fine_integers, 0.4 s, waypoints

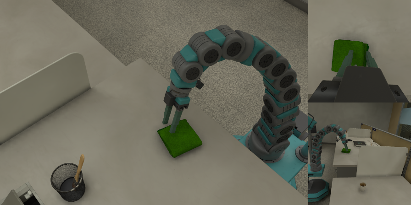R 503 -202 899, 35 10 -93, -21 -96 -18, 37. Camera 944 204 1851, -40 -43 -81, -75 66 1
50284,-20249,89877,-29289,3605,-5111,3658

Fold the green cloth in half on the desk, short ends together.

50334,-20223,88078,-28750,3660,-4885,2958
